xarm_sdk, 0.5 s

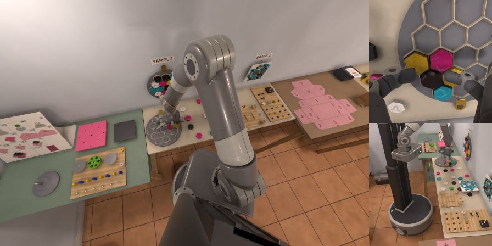R 344 388 46, -1 2 -100, -40 91 3, 45, tips 0 -36 158, 30 113 167, 0 33 160, -30 117 163. Base. Head 19 64. Camera -2 177 878, 41 14 -90, 32 -95 0
arm.set_servo_cartesian([344.3, 387.7, 46.4, 178.5, 0.0, -156.1])
arm.set_gripper_position(252)
arm.move_thumb(0.0, -35.6, 157.6)
arm.move_index(30.3, 113.1, 166.7)
arm.move_middle(0.0, 32.9, 160.2)
arm.move_ring(-30.3, 117.4, 163.0)
base.move(0.0, 0.0, 0.0)
head.move(18.7, 64.2)

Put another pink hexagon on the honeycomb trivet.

arm.set_servo_cartesian([412.0, 330.5, 45.5, 177.6, 0.0, -175.9])
arm.set_gripper_position(264)
arm.move_thumb(0.0, -35.8, 157.7)
arm.move_index(30.3, 123.8, 158.2)
arm.move_middle(0.0, 33.9, 160.3)
arm.move_ring(-30.3, 124.2, 157.3)
head.move(18.6, 64.2)
